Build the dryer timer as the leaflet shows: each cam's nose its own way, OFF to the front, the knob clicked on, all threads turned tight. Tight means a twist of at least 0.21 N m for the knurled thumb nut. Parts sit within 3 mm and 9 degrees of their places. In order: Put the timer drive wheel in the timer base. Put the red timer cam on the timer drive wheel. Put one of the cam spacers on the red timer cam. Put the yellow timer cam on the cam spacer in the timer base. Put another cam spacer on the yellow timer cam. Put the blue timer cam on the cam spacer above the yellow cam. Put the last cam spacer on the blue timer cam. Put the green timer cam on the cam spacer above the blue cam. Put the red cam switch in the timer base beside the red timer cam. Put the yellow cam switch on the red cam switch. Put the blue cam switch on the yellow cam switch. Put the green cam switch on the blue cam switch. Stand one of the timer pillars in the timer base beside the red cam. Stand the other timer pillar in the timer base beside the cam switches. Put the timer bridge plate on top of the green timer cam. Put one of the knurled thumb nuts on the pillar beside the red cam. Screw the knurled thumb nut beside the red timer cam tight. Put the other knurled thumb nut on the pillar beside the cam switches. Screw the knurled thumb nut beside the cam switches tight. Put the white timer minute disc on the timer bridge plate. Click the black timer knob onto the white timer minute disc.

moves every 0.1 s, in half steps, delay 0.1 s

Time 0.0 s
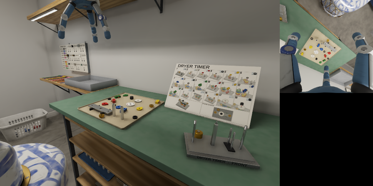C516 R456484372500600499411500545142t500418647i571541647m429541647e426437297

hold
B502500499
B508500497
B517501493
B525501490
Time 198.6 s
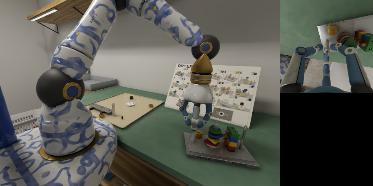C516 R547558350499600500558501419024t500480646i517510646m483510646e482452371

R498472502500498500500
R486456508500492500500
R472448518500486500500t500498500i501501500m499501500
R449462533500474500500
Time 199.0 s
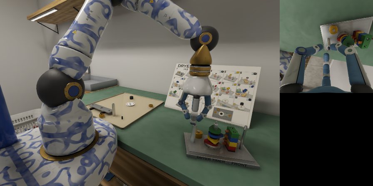C516 R544549352499600500563500422024t500480646i518510646m483510646e474448368

R431484547500462500500
R419498555500456502500
R415500559500454502500
R413502560500454502500
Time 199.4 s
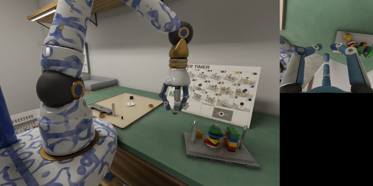C516 R527547364500600500584500446027t500479646i518511646m482511646e459440356

R411502560500452502500
R413502560500454502500
R413502560502454500500
R411500560502452500500
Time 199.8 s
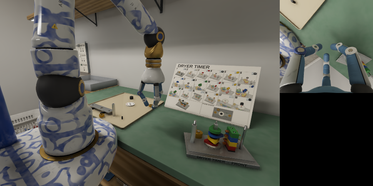C516 R508548377500600500598500480027t500479646i518511646m482511646e455437337

R411500560500452502500
R411502560500454502500
R411502562500454502500e504500500
R413500560502452502500e500500514
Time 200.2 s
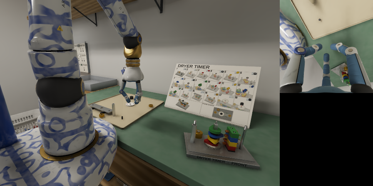C516 R488548391501600499599499516027t500479646i518511646m482511646e456437334

R413502560502452502500e490498526
R415502557500454502500e485498534
R421502555500458502500
R437506545500466504500
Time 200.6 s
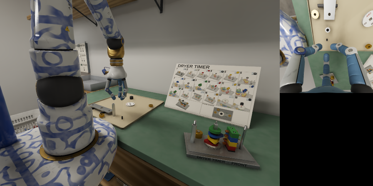C516 R472549402501600499589499546027t500479646i518511646m482511646e454437338

R457512531502476502500
R476516516502488502500
R492514506
R498510502
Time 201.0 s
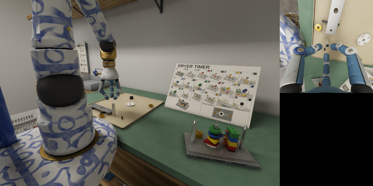C516 R463552407500600500581500559027t500479646i518511646m482511646e449437346

R500506500
hold
hold
hold
R504508500
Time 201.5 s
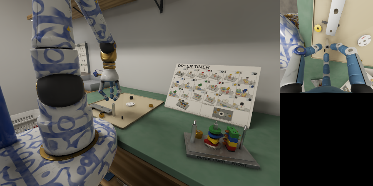C516 R463553407500600500581500558027t500479646i518511646m482511646e448437347

R508518500
R508526498500498500500
R506530498
R504528500
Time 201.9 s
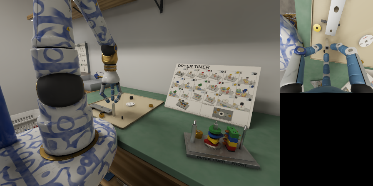C516 R465556407500600500581500559027t500479646i518511646m482511646e447438350

R502522500
hold
hold
R500500500
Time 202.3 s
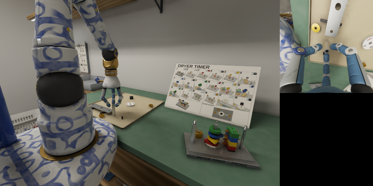C516 R465561407500600500581500559027t500479646i518511646m482511646e445439355

Rt500502500i498499500m502499500
Rt500504500i496498500m504498500
Rt500504500
Rt500504500i496498500m504497500
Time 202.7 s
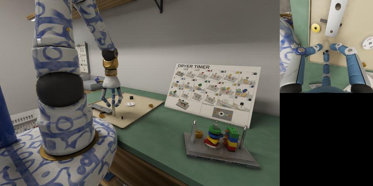C516 R465561407500600500581500559023t500480646i517510647m483510646e445439355

Rt500504500i496497500m504497500
Rt500504500i496497500m504497500
Rt500504500i496497500m504498500
Rt500501500i498499499m502499499
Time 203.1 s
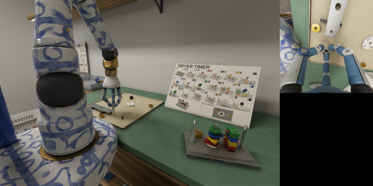C516 R465561407500600500581500559013t500485647i513507647m487507647e445439355

Rt500503498i494497497m506497497
Rt500506496i490495494m510494494
Rt500508495i489494493m511494493
Rt500508496
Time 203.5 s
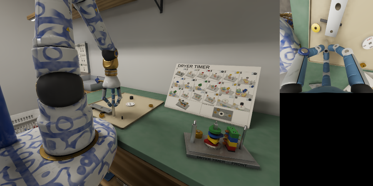C516 R465561407500600500581500559011t500486646i511506646m488506646e445439355

Ri490495495
Rt500507497
hold
R500498500
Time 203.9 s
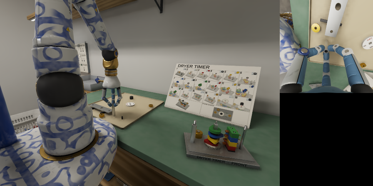C516 R465561407500600500581500559011t500486646i511506646m489506646e445439355

R500486500t500506497i491496495m509495495
R502474498
R508466494500496500500t500506498i492496496m508495496
R520462490498490500500
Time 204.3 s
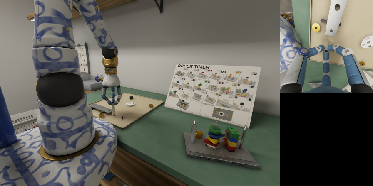C516 R465558407500600500581500559011t500486646i511506646m488506646e446438352

R542468477500480500500
R561478467500470500500i493497496
R577482457500462498500t500505497
R585482453500456498500
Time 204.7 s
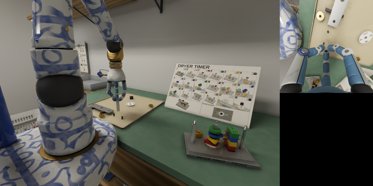C516 R474551402499600500571500571011t500486646i511506646m488506646e452437343

R589482448498454498500
R591480450498454498500
R589480450498456498500
R589480450500456498500
